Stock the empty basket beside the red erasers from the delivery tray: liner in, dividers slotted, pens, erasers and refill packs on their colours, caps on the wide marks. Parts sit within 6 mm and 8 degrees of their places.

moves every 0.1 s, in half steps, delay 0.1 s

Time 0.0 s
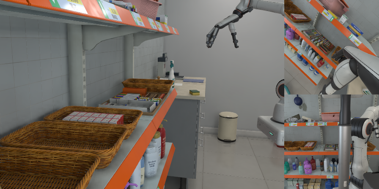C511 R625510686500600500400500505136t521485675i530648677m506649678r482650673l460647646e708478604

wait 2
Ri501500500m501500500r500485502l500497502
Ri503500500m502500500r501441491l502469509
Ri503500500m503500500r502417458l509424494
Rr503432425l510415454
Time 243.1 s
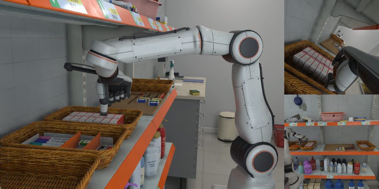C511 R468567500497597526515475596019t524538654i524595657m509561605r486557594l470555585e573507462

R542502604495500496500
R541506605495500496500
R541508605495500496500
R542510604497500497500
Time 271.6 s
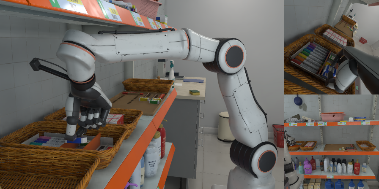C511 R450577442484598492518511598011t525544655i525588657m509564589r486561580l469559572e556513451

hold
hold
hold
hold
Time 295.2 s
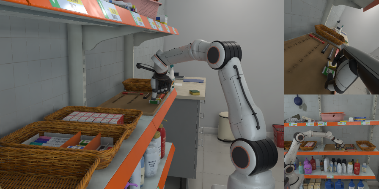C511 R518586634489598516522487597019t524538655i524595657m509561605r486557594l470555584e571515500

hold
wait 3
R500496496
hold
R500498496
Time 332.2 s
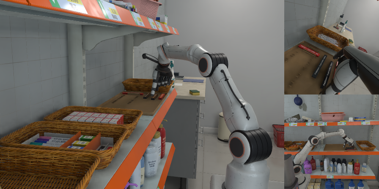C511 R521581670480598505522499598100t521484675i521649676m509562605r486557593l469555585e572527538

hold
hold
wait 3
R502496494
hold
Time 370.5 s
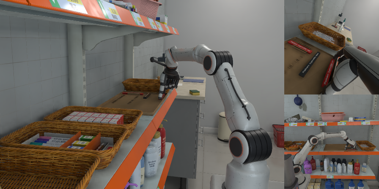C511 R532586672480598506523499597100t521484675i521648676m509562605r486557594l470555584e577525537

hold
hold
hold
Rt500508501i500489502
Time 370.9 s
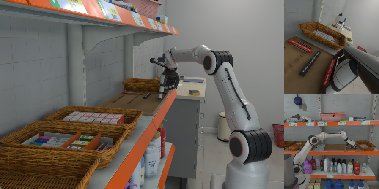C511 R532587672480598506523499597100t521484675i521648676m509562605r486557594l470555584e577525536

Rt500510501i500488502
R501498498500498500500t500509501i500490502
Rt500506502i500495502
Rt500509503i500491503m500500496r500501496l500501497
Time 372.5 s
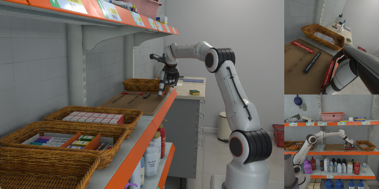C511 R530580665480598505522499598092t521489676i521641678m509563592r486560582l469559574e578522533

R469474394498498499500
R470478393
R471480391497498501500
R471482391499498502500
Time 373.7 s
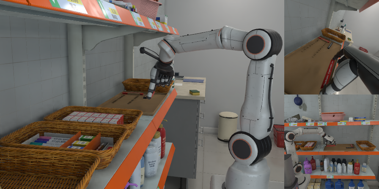C511 R511569596473596510518495598092t521489676i521641678m509563592r486560581l469559574e597505482

R471488389500496504500
R471490391500496504500
R471490391500496504500
R471490391501496503500
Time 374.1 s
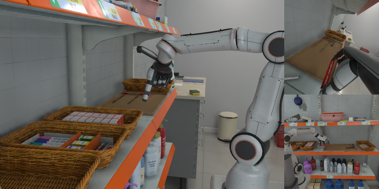C511 R505566572469594513516492598092t521489676i521641678m509563592r486560581l469559574e609507474

R470490393499496502500
R469490390499496504500
R471490391499494502500
R471492391501494503500
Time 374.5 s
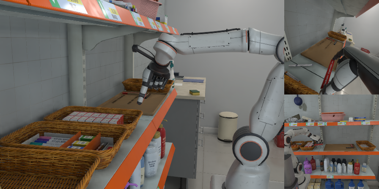C511 R499564548467593515515489598092t521489676i521641678m509563592r486560581l469559574e619509476

R468492392
R467492389500496500500
R468492392500496500500
R469494390500498500500
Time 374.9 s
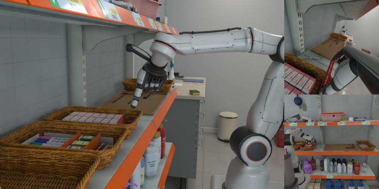C511 R493562525466592518513486598092t521489676i521641678m509563592r486560581l469559574e620509484

R469494390501498498500
R467496389501498496500
R467496389
R466498391499498497500
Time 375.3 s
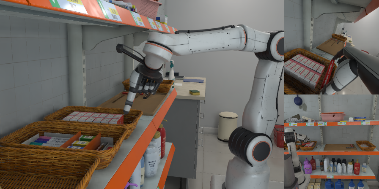C511 R487560502466592521513483598092t521489676i521641678m509563592r486560581l469559574e609506488

R467500389498500495500
R466506391496500494500
R466510393494500493500
R466518393490502492500
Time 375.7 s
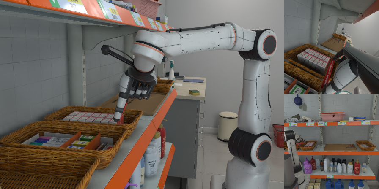C511 R480561478470593521513482597092t521489676i521641678m509563592r486560581l469559574e593505483

R465528399488504493500
R470538410483504494500
R473544424481502493500
R479540443481502493500
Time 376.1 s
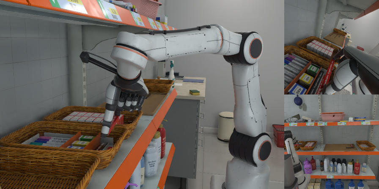C511 R474567457476596515517489598092t521489676i521641678m509563592r486560581l469559574e577508472

R484532462482502496500
R491518478488500498500
R496510488492500499500
hold
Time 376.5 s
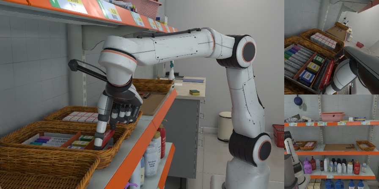C511 R471574448480598506518497598092t521489676i521641678m509563592r486560581l469559574e570510468

hold
R502498501
hold
Rt500509502i500492501m500500499
hold
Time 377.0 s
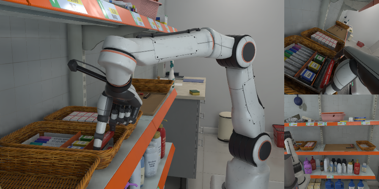C511 R471574448480598505518499598092t521489676i521641678m509563592r486560581l469559574e570510468

hold
hold
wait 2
R502500505
hold
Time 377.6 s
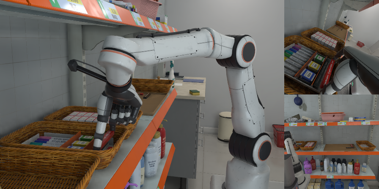C511 R471574448480598505518499598092t521489676i521641677m509563591r486560581l469559574e570510468

hold
hold
R503508503499500502500
R505516504499500504500
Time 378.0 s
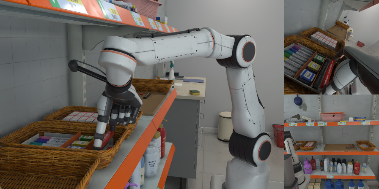C511 R471575448479598505518499598092t521489676i521641677m509563591r486560581l469559574e570510468

R503516503
R502510501
R502504501
hold
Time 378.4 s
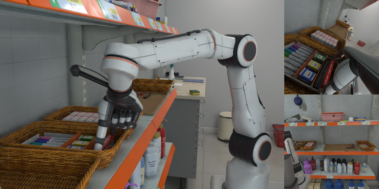C511 R471578448478597504518500598092t521489676i521641677m509563591r486560581l469559574e571510468

hold
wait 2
R502502505
R502504507500502500500
R502502505
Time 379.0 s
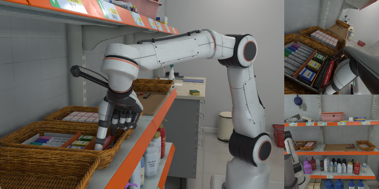C511 R471579449478597504518500598092t521489676i521641677m509563591r486560581l469559574e571510468

Rt500507501i501494501
Rt500502501i500498501
Rt500499500i500501500
Rt500499500
Rt500499500i500502500
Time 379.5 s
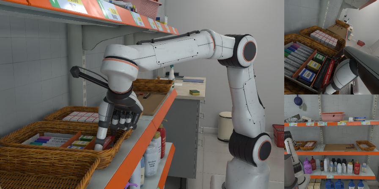C511 R471579449478597505519500598093t521488676i521643677m509563591r486560581l469559574e571510468

Rt500498499i500502500
Rt500496499i500506499m500500502r500499502l500499502
Rm500499508r500500504l500500504
Rt500499500i500502499m500500509r500499506l501498507
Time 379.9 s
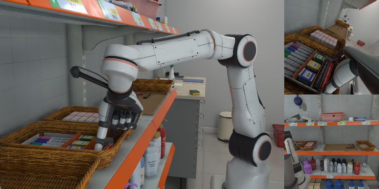C511 R471579449478597505519500598098t521485675i521647677m509563592r486560582l469558575e571510468

Rm500500508r500499505
Rm500500506r499500504l500500502
Rm500499504r499500503l500500503
Rm500499503r500500503
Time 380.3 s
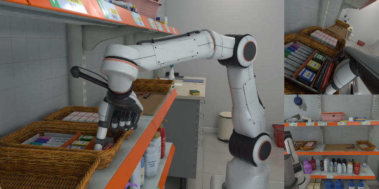C511 R471579449478597505519500598097t521484675i521644678m509562602r486559589l469557581e571510468

Rl501498503
Rm500500501r500499502l501499501
R502496501
R502480501504500500500r500499502
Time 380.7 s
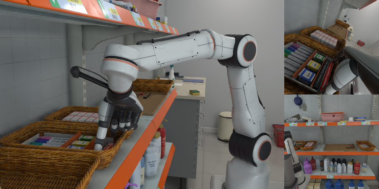C511 R471579449478597505519500598097t521485675i521643678m509561605r486558592l470555584e571510468

R503460503509500499500
R503450510513500500500
R505454526516500502500
R512468558514502508500
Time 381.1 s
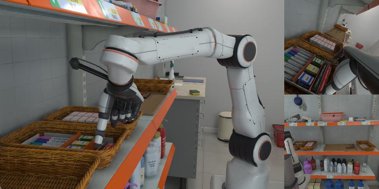C511 R471570451478597511518493598097t521484675i521643678m509562605r486557594l470555584e571510468

R517480590510502514500i500505498
R520484606504502517500
R519486608503504514500
R519486608501504513500
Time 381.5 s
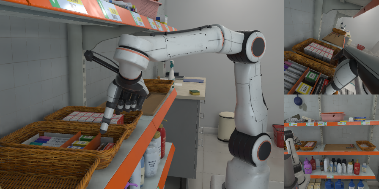C511 R474566469469594517520489597096t521484675i521642678m509562605r486557594l470555584e581507475

R519488608501504513500
R519490608502504511500
R519492608502506511500
R518494605503508510500
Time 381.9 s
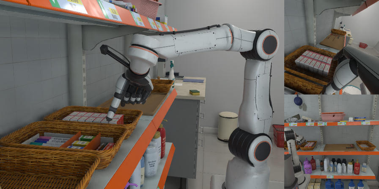C511 R477564492461590517523492597096t521484675i521642678m509562605r486557594l470555584e595505484

R517494607503506508500
R516496606504506506500
R517496607504508506500
R517498607503508503500
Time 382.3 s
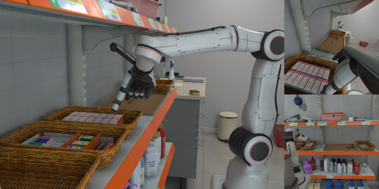C511 R480563515457588519527493596096t521484675i521642678m509562605r486557594l470555584e604506485

R516496606503508503500
R517498609503508503500
R516500606504506501500
R516500600504506500500
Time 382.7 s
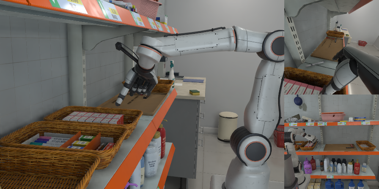C511 R483563538456587521532493595096t521484675i521642678m509562605r486557594l470555584e608506483

R515500596504506500500
R512500575503504499500
R509502550
R504502523
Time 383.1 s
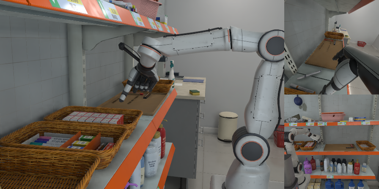C511 R485563556457587522533493594096t521484675i521642678m509562605r486557594l470555584e606506481

R502500507
hold
R502500501502502501500
hold
